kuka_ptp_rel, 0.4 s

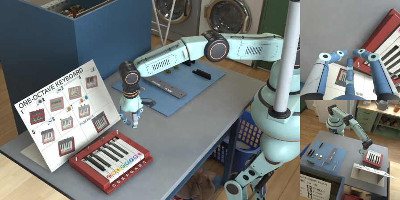R joints -53 70 35 -5 76 -30, 424 548 87, 0 -6 -100, 11 99 -6, 16, tips 0 -17 147, 14 8 146, -14 8 147. Torso joints 320. Base. Camera -382 1557 1140, 47 -66 -59, -81 -59 1

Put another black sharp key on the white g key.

PTP_REL {A1 -0.01, A2 -0.18, A3 0.33, A4 -0.01, A5 -0.17, A6 0.03}
GRIP(17.0)
SET_base({forward 1.2, left -12.5, turn_left 0.00})
